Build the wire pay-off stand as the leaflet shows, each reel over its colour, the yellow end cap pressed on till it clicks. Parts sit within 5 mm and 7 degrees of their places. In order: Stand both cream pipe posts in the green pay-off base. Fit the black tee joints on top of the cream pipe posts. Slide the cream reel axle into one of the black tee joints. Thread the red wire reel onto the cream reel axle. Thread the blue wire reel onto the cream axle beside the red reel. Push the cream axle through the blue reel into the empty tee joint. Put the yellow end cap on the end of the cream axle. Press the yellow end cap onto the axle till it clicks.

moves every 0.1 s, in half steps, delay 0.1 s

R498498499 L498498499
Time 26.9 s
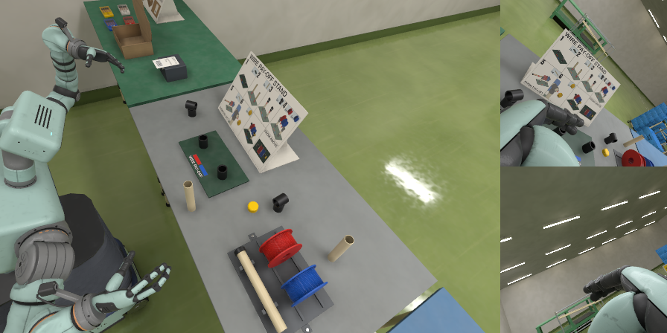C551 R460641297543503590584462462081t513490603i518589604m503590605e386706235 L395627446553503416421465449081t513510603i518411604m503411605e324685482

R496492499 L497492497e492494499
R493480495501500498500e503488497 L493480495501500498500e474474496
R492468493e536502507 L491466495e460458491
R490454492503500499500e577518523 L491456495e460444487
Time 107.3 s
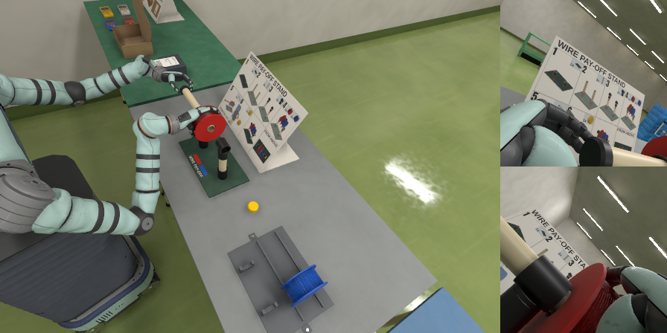C551 R476662426558574533564433538081t513477596i518601597m504601598e432690343 L450662473550518415414500449030t513482604i518439605m503440605e344672465

hold
hold
hold
hold
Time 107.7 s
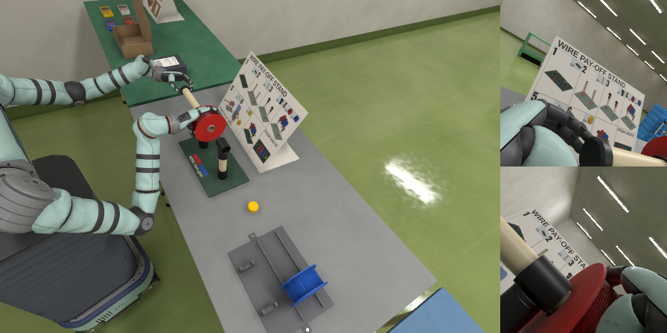C551 R476662426558574533564433538081t513477596i518601597m504601598e432690343 L450662473550518415414500449030t513482604i518439605m503440605e344672465

hold
Li498519494m501508498
hold
hold
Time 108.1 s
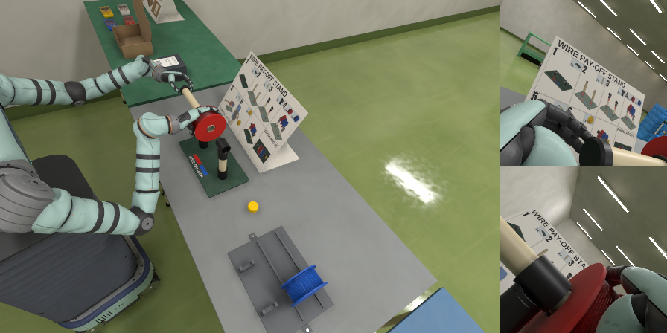C551 R476662426558574533564433538081t513477596i518601597m504601598e432690343 L450662473550518415414500449031t513482604i517439605m504440605e344672465

hold
hold
hold
hold
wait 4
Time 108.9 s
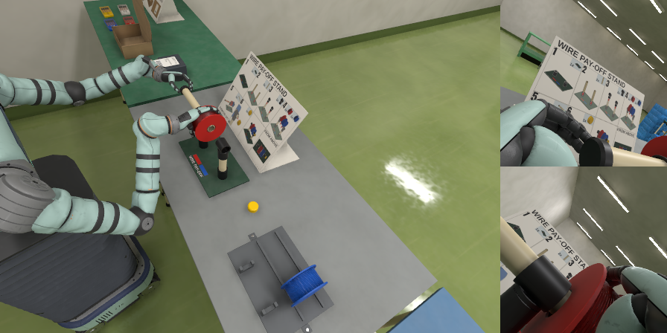C551 R476662426558574533564433538081t513477596i518601597m504601598e432690343 L450662473550518415414500449031t513482604i517439605m504440605e344672465

hold
hold
hold
hold
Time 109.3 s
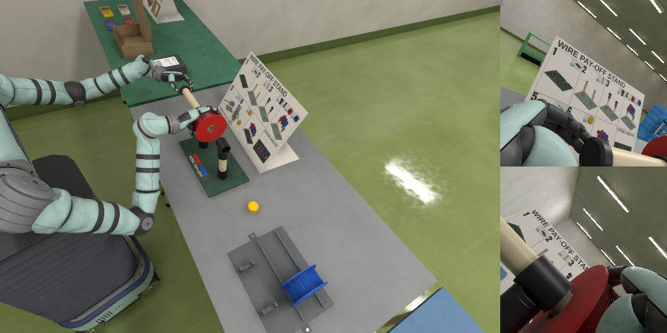C551 R476662426558574533564433538081t513477596i518601597m504601598e432690343 L450662473550518415414500449031t513482604i517439605m504440605e344672465

hold
hold
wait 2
Lt500474492i500518495
hold
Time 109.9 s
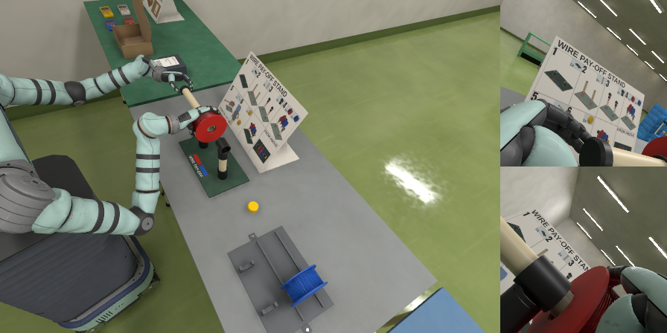C551 R476662426558574533564433538081t513477596i518601597m504601598e432690343 L450662473550518415414500449031t513482604i517439605m504440605e344672465

hold
hold
hold
hold
hold
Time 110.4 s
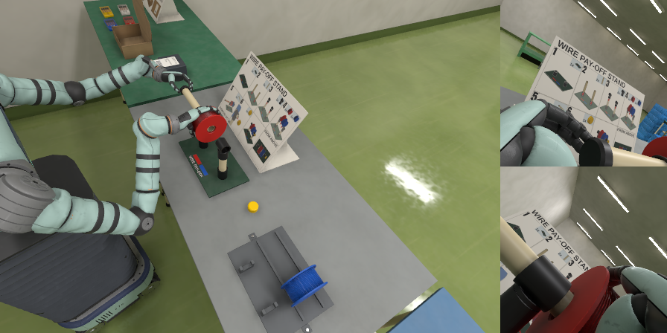C551 R476662426558574533564433538081t513477596i518601597m504601598e432690343 L450662473550518415414500449031t512482604i517439605m504440605e344672466

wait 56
Lt502474492m500509497
Rm500501500
R496492496t500494495i500506495m500506495
R490486493t500492493i500509493m500509493
R481474488
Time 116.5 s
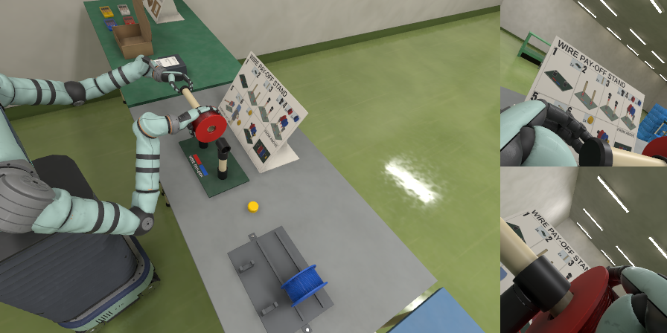C551 R475661426558574533564433538081t513474594i518604595m504605596e432690343 L450662473550518415414500449031t512482604i517439605m503440605e344672466

R471460481
R466454474t500498498e490498515
R468452466t500500499i500499501m500499501e498496513
R484462456t500502501i500498501e505498498
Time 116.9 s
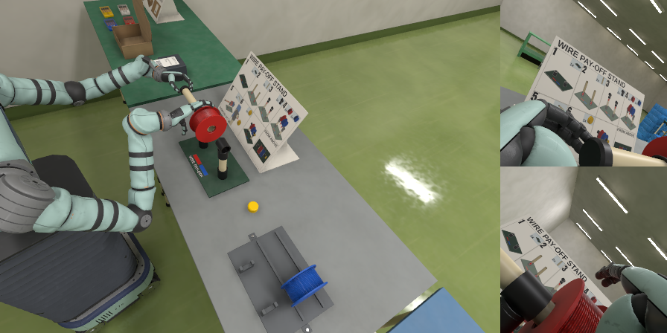C551 R469653421558574534564433538081t513469589i518610590m503611591e430690346 L450662473550518415414500449031t512482604i517439605m503440605e344672465

R505480445t500507506i500494504m500496502e509504478
R527496433499500502500t500502502i500498502m500499501e512508453
R546510420t500507505i500494504m500496502e518510428
R558516415499502502500t500498499i500501500m500500501e519508413
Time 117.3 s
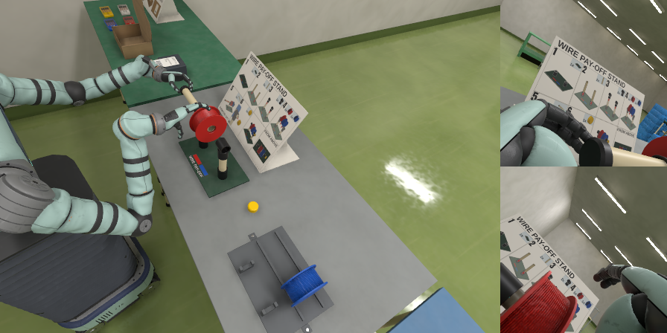C551 R472650408557575533564434538081t513473593i518606593m503608593e432692336 L450662473550518415414500449031t512482604i517439605m503440605e344672465

R561518414i500502499e517504408
R558516415499500502500i500503498e512498403
R558518415498500504500e508494403
R558518415e502488403
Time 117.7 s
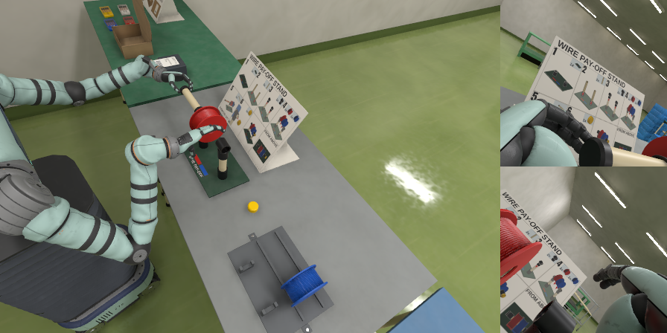C551 R485655389556576533566435539081t512472592i518607593m503608594e435691314 L450662473550518415414500449031t513482604i517439605m503440605e344672465

R558520415499502502500
R558518415
R558518415497500501500
R560518416
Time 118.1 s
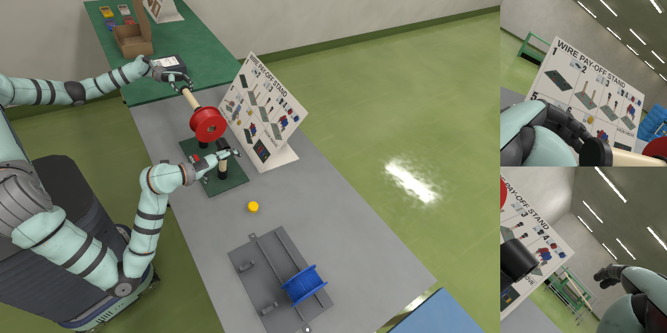C551 R498660370555577532567437539081t512471592i518607592m503608594e432688293 L450662473550518415414500449031t513482604i517439605m503440605e344672465

R558518415499502502500
R558518415499502502500
R558518415499502502500
R557518417499502502500
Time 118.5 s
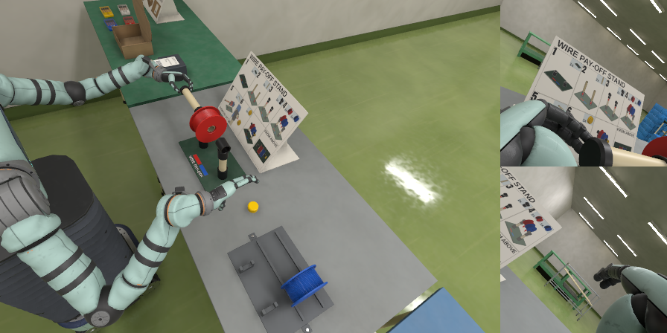C551 R511665351553579531568438539081t512471592i518607592m503608594e429681279 L450662473550518415414500449031t513482604i517439605m503440605e344672465

R557518417497500501500
R558518415497500501500
R558518415499502502500e504464469
R557520417498502504500e509464478
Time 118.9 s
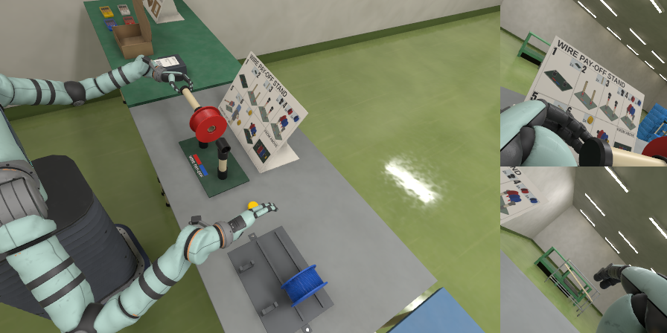C551 R524669331552580531569440540081t512471592i518607592m503608594e428672269 L450662473550518415414500449031t513482604i517439605m503440605e344672465

R556520418
R557516417
R556518414497502501500e522478504
R553516419
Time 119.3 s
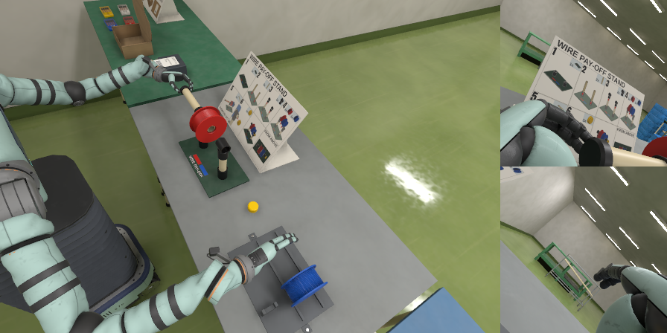C551 R537674312551581530570441540081t512471592i518607592m503608594e432664266 L450662473550518415414500449031t513482604i517439605m503440605e344672465

R549516428499500502500
R538512445
R524506465497500501500
R511502483
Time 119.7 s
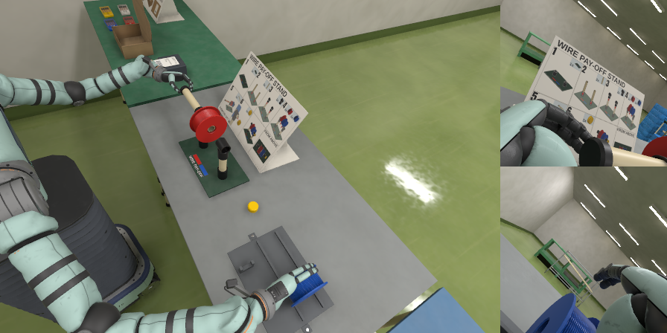C551 R547678297550581530571442540081t512471592i518607592m503608594e438664272 L450662473550518415414500449031t513482604i517439605m503440605e344672465

hold
hold
hold
hold
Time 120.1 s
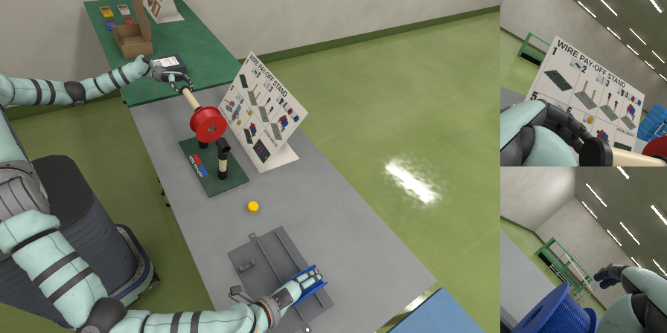C551 R548679296550582529571443541081t512471592i518607592m503608594e439664273 L450662473550518415414500449031t513482604i517439605m503440605e344672465

hold
R496494503
hold
R496496503
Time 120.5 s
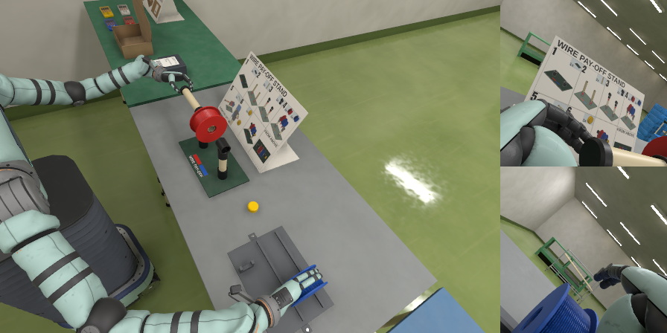C551 R548678296550582529571443541081t512471592i518607592m503608594e438664272 L450662473550518415414500449031t513482604i517439605m503440605e344672465

hold
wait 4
Lt500474492i500518495
hold
hold
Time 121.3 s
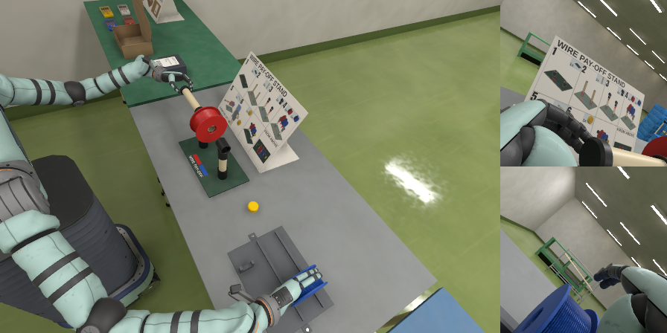C551 R548679296550582529571443541081t512471592i518607592m503608594e438664272 L450662473550518415414500449031t512482604i518439605m503440605e344672465

hold
hold
hold
hold
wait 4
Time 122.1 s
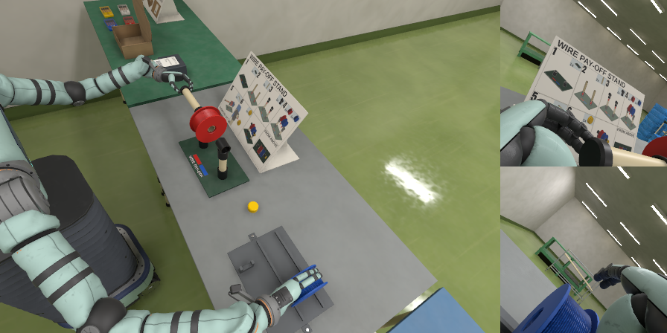C551 R548679296550582529571443541081t512471592i518607592m503608594e438664272 L450662473550518415414500449030t512482604i519439605m503440605e344672465

Lt502474492
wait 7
Lt503474492
hold
hold
hold
hold
hold
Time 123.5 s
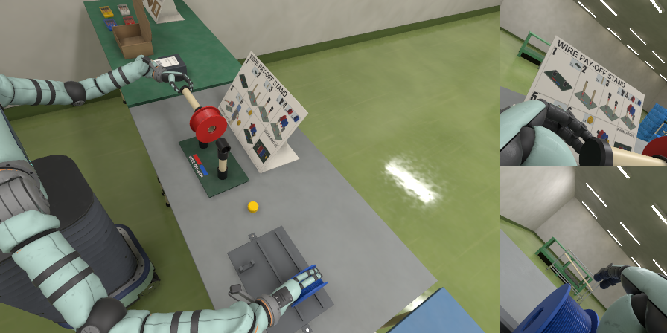C551 R548679296550582529571443541081t512471592i518607592m503608594e438664272 L450662473550518415414500449030t512482604i519439605m503440605e344672465

hold
R501504503
R508514506
R517528511
R523540516
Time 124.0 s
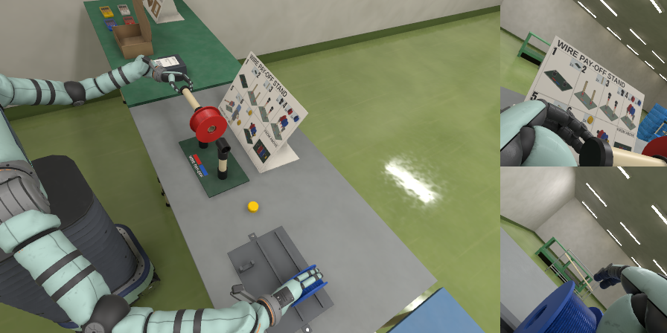C551 R551683297550582529571443541081t512471592i518607592m503608594e441665276 L450662473550518415414500449030t512482604i519439605m503440605e344672465

R521536515
R516528512t500502502i500497503m500496503
R510518507t500505503i500495504m500494504
R503506504i500494504m500494504
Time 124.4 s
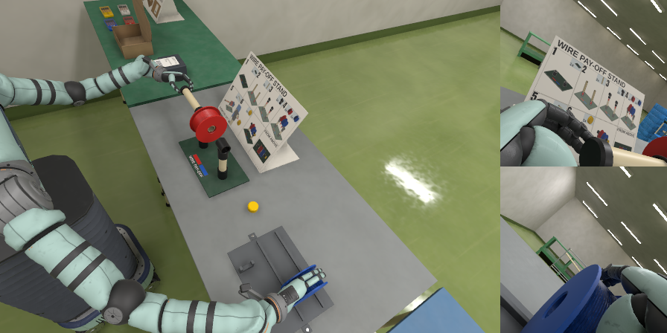C551 R555690300550582529571443541081t512473593i518605594m504605596e446666284 L450662473550518415414500449030t512482604i519439605m503440605e344672465

Rt500504503i500493505m500494504
R497496501i500495503
Ri500497502
Rt500502501m500495503
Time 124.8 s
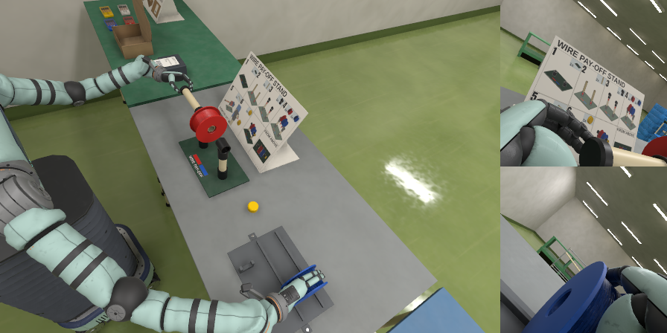C551 R556690300550582529571443541081t512477596i518599599m504599600e446666285 L450662473550518415414500449030t512482604i519439605m503440605e344672465

Rt500503502m500495503
Rt500504502m500495503
Rt500504503m500500499
R496498500t500504502m500500499
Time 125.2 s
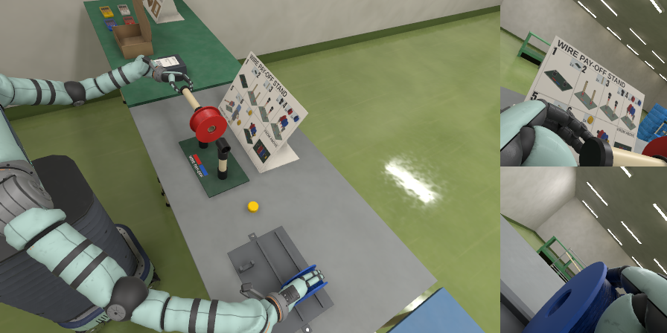C551 R556690300550582529571443541081t512481599i518599599m504596602e446666285 L450662473550518415414500449030t512482604i519439605m503440605e344672465

hold
Rt500503501
Rt500503501m500500501
Rm500499500
Rt501502501m500499500
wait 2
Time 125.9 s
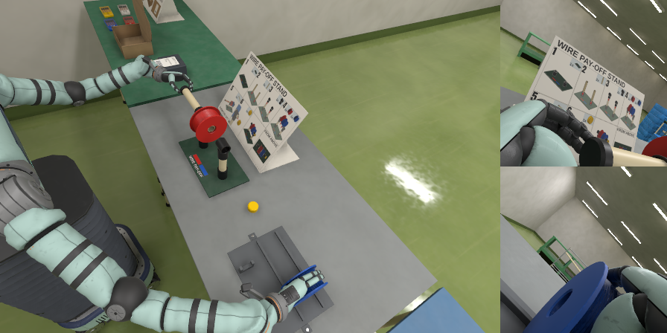C551 R556691300550582529571443540081t513486601i517599598m503598601e446666284 L450662473550518415414500449030t512482604i519439605m503440605e344672465

Rt500501501 Lt503474492
Rt500501500i500496502m500498501
Rt500514503i500488504m500493501
Rt501527504i500480506m500489502
Rt501530503i500479506m500487502
Ri500481505
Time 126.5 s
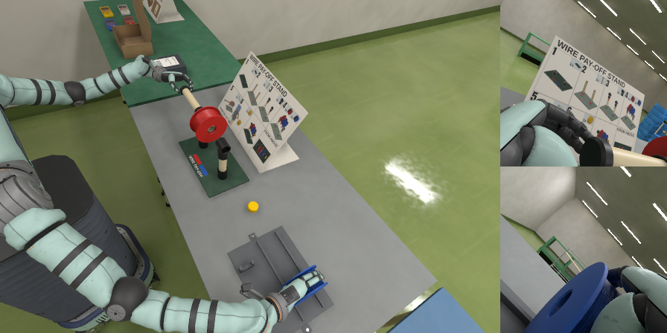C551 R556690300550582529571443540081t513490602i517595600m503596601e446666284 L450662473550518415414500449030t513483604i519439605m503440605e344672465

Rt501529503
hold
R497494501
R497488501
R497480501
R496470500
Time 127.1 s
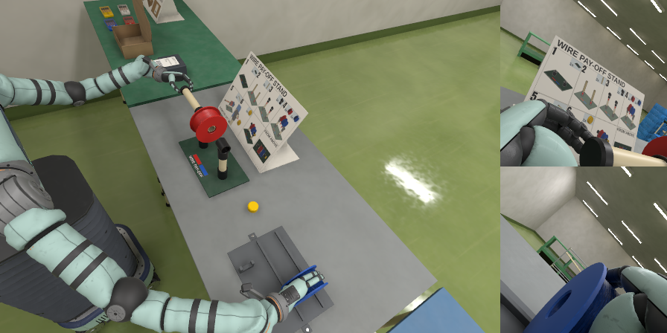C551 R556690300549582529571443541081t513488602i517594600m503594602e446666284 L450662473550518415414500449030t514483604i519439605m503440605e344672465

R495466502
R494470499t500531502i500484504
R494478499
R496486500
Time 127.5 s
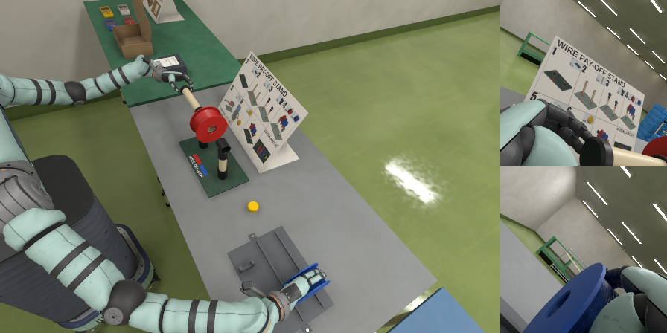C551 R555685300549582529571443541081t513489602i517594600m503595602e446665282 L450662473550518415414500449030t514483604i519439605m503440605e343672465

hold
hold
hold
hold
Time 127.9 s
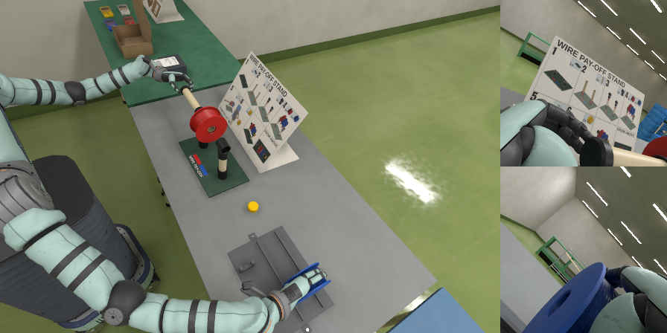C551 R556685300549582529571443541081t514490603i517595600m503596601e446665282 L450662473550518415414500449030t514483604i519439605m503440605e343672465

hold
R494490499
hold
hold
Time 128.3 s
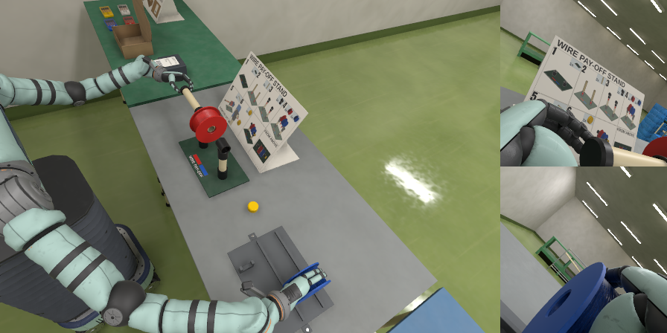C551 R556685300549582529571443541081t514490603i517595600m503596601e445665282 L450662473550518415414500449030t514483604i519439605m503440605e343672465

hold
hold
Rt499528502m501487502
Lt501474492i498518495
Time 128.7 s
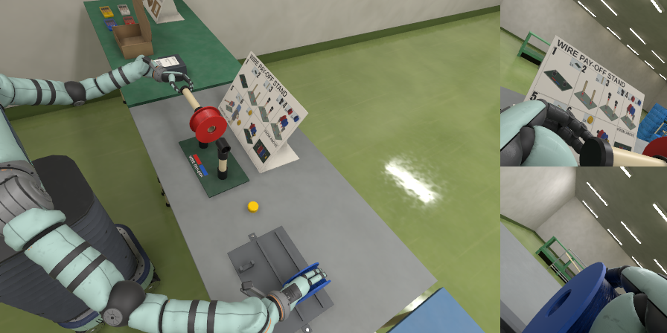C551 R556685300549582529571443541081t514490603i518595600m503596601e445665282 L450662473550518415414500449030t514483604i519439605m503440605e343672465

hold
hold
hold
hold
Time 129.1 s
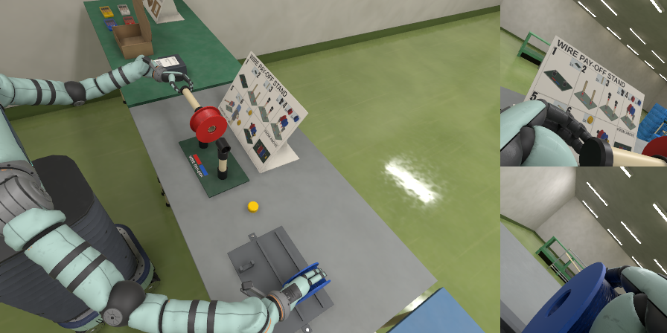C551 R556685300550582529571443541081t513490603i518595600m504595601e445665282 L450662473550518415414500449031t513483604i517439605m503440605e343672465

hold
hold
hold
Lt500474492
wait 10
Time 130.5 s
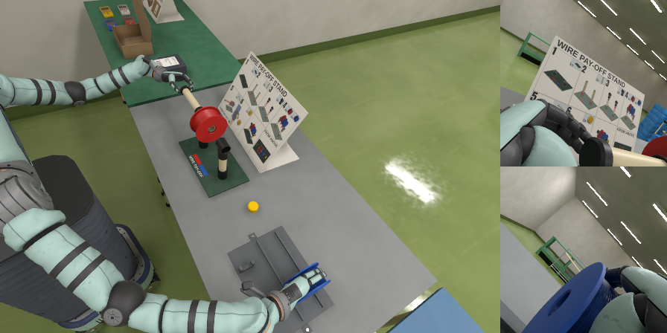C551 R556685300549582529571443541081t513490603i518595600m504595601e445665282 L450662473550518415414500449031t513483604i517439605m503440605e343672465

hold
hold
Lt499474492
hold
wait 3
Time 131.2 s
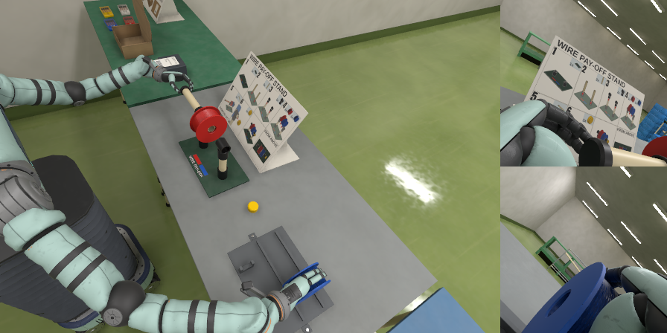C551 R556685300550582529571443541081t513490603i518595600m504595601e445665282 L450662473550518415414500449031t511483604i517439605m503440605e343672465

hold
hold
hold
hold
hold
Rt499528502i499483505m500486503
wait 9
Lt502474492
hold
hold
hold
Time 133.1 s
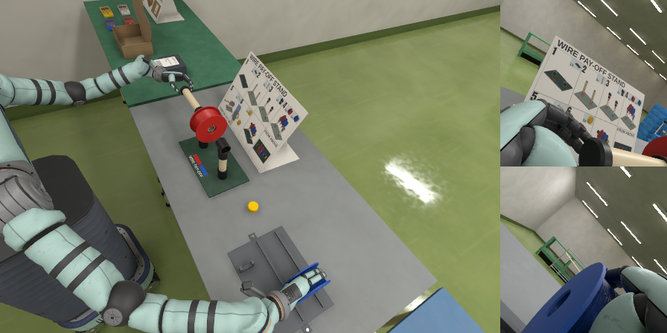C551 R556685300549582529571443541081t513489603i518595600m504595602e445665282 L450662473550518415414500449031t512483604i517439605m503440605e343672465

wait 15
Rt498528502i500484504
hold
hold
hold
hold
R492482503
R490472506
R483458516
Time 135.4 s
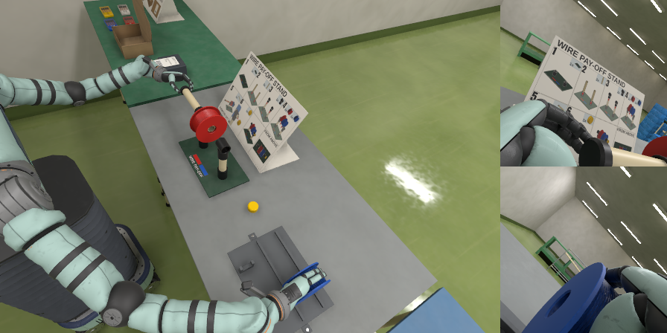C551 R555684301549582529571443541081t513490603i518595600m504595602e445664281 L450662473550518415414500449031t512483604i517439605m503440605e343672465

R475444532501500498500
R462438550
R453434564502500496500
R446434572
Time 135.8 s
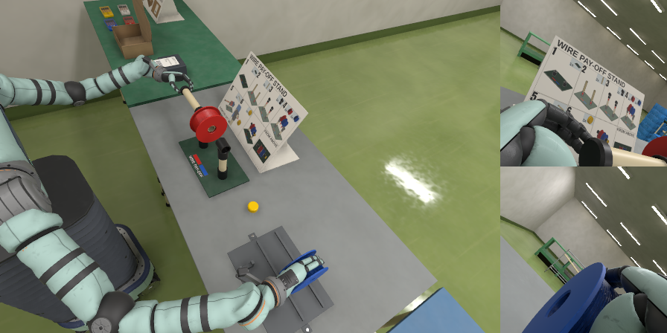C551 R550673309550582528571442540081t513490603i518595600m504595602e440660272 L450662473550518415414500449031t512483604i517439605m503440605e343672465

R446434573504498497500
R445436575
R445436575
R447438574504498497500e509508513
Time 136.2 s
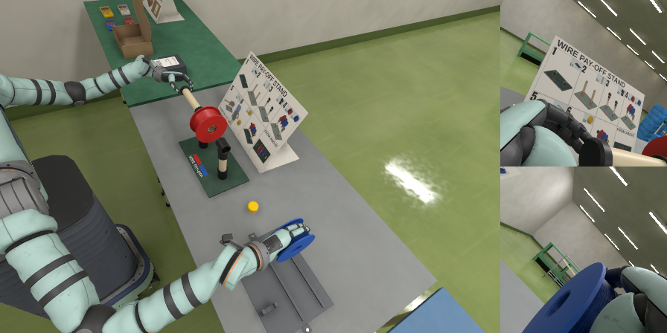C551 R539660326551580530570441540081t513490603i518595600m504595602e438656268 L450662473550518415414500449031t512483604i517439605m503440605e344672465

R447440574
R446444573
R446446573502498496500t500528502m500485502
R444450577
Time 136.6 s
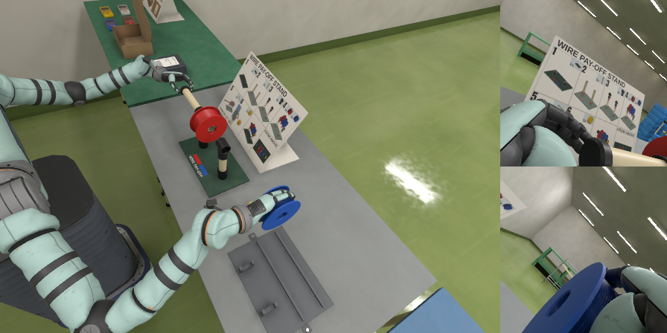C551 R528649343552579531569439539081t513490603i518595600m504595602e442658272 L450662473550518415414500449031t512483604i517439605m503440605e344672465

R443454579
R442458581504500497500
R438460583504498497500
R438464585502498496500e537504561
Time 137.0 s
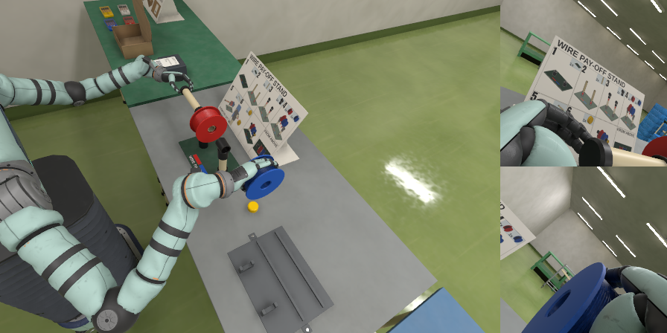C551 R517641361554578532568437538081t513489603i518595600m504595602e449657281 L450662473550518415414500449031t512483604i517439605m503440605e344672465

R437470587
R437474587503498499500
R437478587
R437480587502498496500
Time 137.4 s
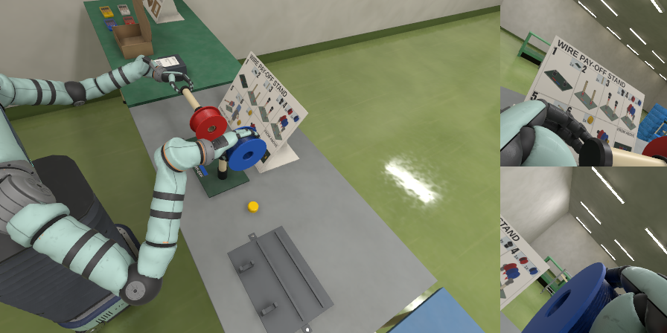C551 R504636381555577533567436538081t513489603i518595600m504595602e457658298 L450662473550518415414500449031t512483604i517439605m503440605e344672466

R437482587
R438488585501498498500
R440494580504498497500
R450504565
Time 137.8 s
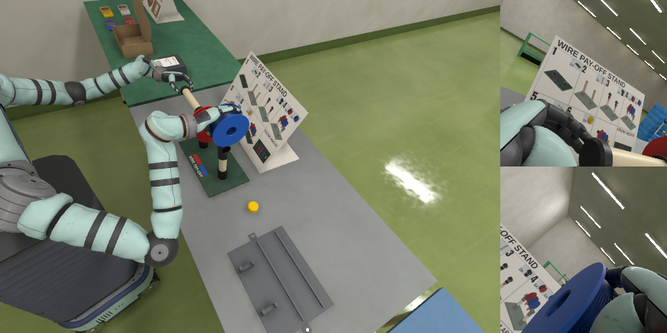C551 R491634400556575534565434538081t513489603i518595600m504595602e460661319 L450662473550518415414500449031t512483604i517439605m503440605e343672466

R463512548501498498500
R477514529
R487510513
R492504503 L496496498
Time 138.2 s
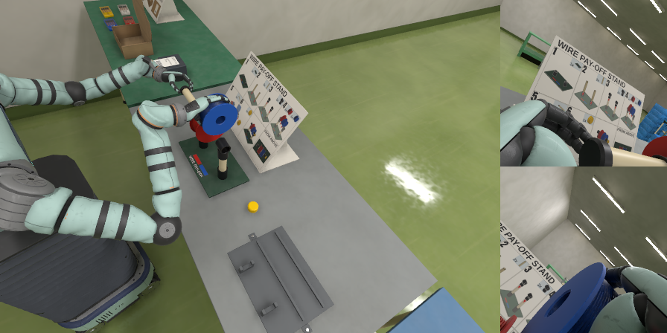C551 R485638410557574535564433538081t513489603i518595600m504595602e458664327 L450662473550518415414500449031t512483604i517439605m503440605e343672466

hold
hold
hold
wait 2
R499496497
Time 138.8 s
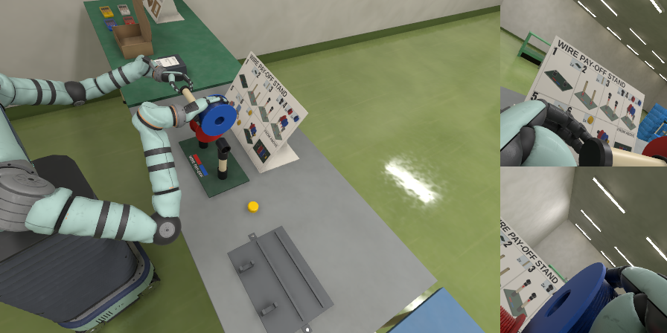C551 R485639411557574535564433538081t513489603i518595600m504595602e458664327 L450662473550518415414500449031t512483604i517439605m503440605e343672466

hold
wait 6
Rt500527502i499485504 Lt503474492
hold
hold
